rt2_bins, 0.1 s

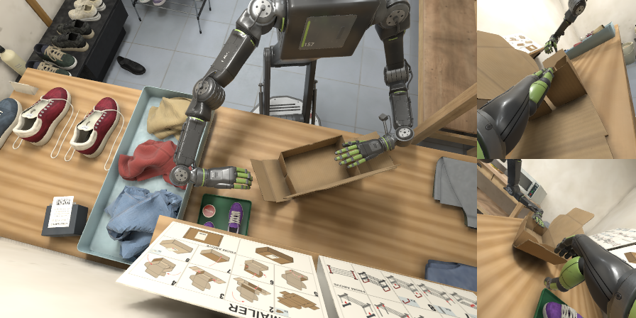R 536 -325 136, 4 54 -84, 0 84 54, 59, tips 15 10 124, 21 84 125, 4 84 125, -13 85 122, -27 87 109. L 426 126 17, 7 -57 -82, -28 78 -56, 27, tips 47 -106 74, 26 -144 97, 4 -153 102, -18 -145 97, -40 -123 85. Base. Camera 803 -332 1078, -34 1 -94, 6 100 -1

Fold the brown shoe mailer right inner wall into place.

0 128 128 127 128 128 128 97 128 128 128 128 128 128 128 128 128 128 128 128 128 128 128 128 128 128 128 128 128 175 128 128 128 128 128 128 128 128 128 128 128 128 128 128 128 128 128 128
